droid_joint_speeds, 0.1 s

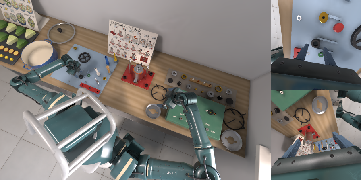R joints 126 57 -112 107 -56 72 -44, 441 -185 326, 10 41 -91, -100 2 -10, 110. L joints 109 105 -125 110 -101 76 -67, 283 513 70, 0 0 -100, 97 26 0, 50. Torso joints 451. Base. Camera 135 -178 1081, 30 20 -93, 60 -80 2

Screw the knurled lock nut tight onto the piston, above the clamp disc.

[0.00, 0.00, 0.00, -0.01, 0.01, 0.01, 0.00, 0.00, -0.77, -0.24, 0.27, -0.10, 0.07, -0.54, 0.10, 0.54, -0.004, 0.000, 0.000, 0.00]
